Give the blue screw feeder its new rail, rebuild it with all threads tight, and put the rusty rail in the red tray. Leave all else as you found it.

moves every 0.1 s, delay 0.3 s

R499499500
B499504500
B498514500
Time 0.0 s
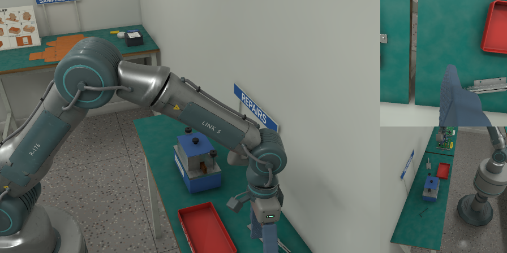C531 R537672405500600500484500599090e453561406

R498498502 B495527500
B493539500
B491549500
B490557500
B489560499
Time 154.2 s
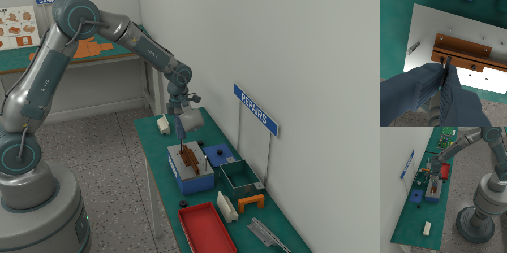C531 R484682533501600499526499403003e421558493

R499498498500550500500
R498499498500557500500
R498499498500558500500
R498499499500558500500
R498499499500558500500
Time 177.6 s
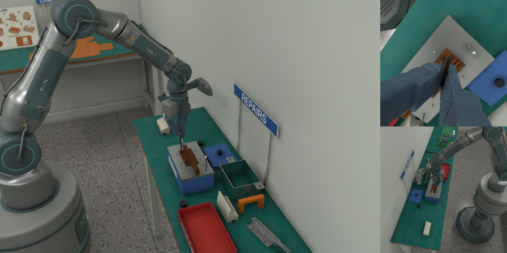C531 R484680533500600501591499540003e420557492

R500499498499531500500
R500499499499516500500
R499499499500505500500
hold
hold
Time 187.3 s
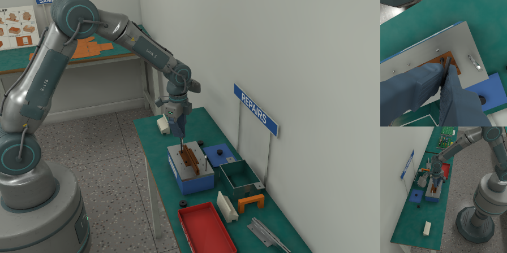C531 R483682533500600501520499598003e420558493

R500498498500442500500
R500498498500442500500
R500498498500442500500
R500498498500442499500
R500498499500441499500
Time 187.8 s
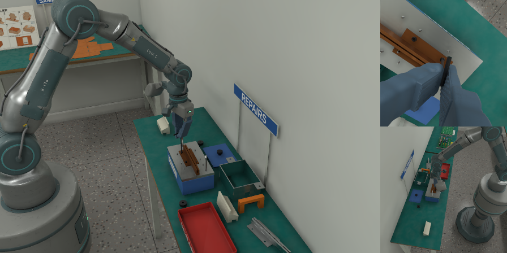C531 R483682532499600500421499562003e421558492

R500498499500441500500
R501498499500442500500
R501498499500442500500
R500498499500442500500
R500498500500442499500
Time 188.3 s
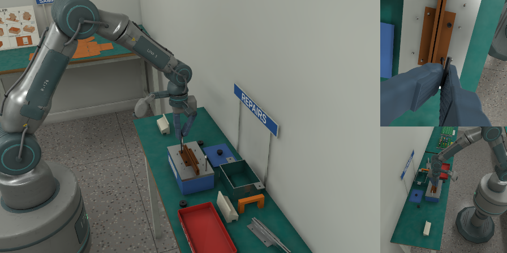C531 R484682532499600499410499456003e421558493

R500498500500442499500
R500498500500442499500
R500498500501446500500
R500498499501467500500
R500498499500489499500
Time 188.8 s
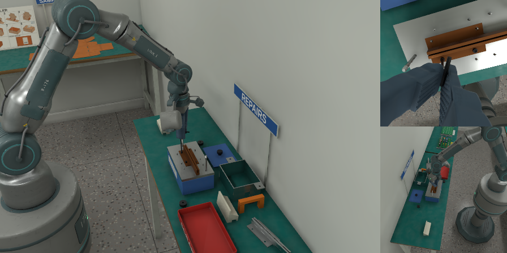C531 R484682533500600499499499400003e421558493

hold
hold
R500496499501503500500
R500494499501506500500
R499494498500512499500
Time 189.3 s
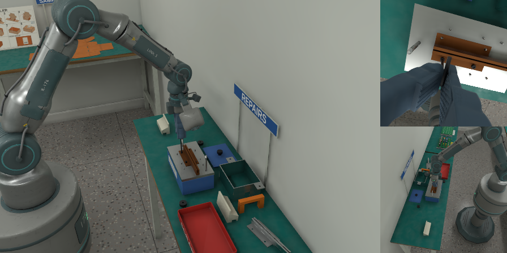C531 R484682533501600499528499404003e421558493

R498496498500520500500
R498498498500535500500
R499499498500549500500
R498499498500554501500
R498499498500555501500
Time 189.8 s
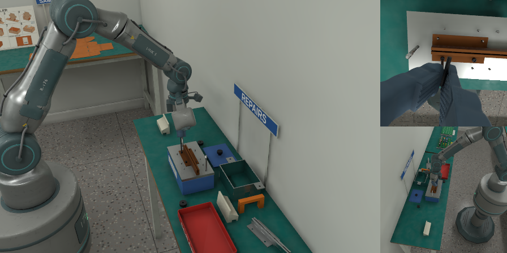C531 R484680532501600500493500400003e420557492

R498499498500556501500
R498499499500556500500
R498498499500556500500
R497498500500556500500
R498499500500557500500
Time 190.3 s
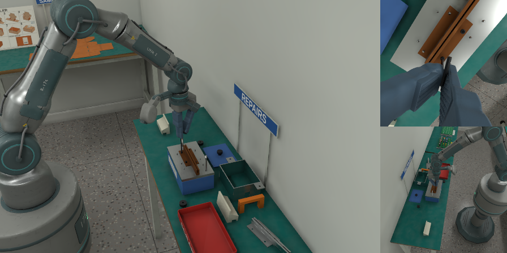C531 R484680532500600499410499457003e420557492

R498499500500557500500
R499499500501556500500
R499498500501556500500
R499498499501556500500
R499498500500556500500
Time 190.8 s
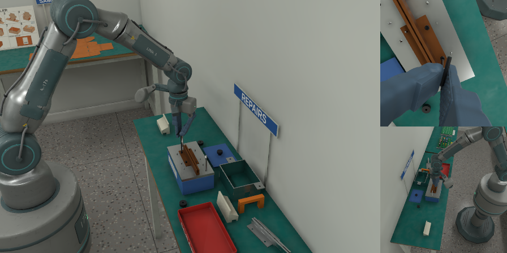C531 R483680533499600500419499559003e420557492

R499499500500556500500
R499499500500556499500
R500499500500557499500
R500498500500555500500
R500499499500543500500
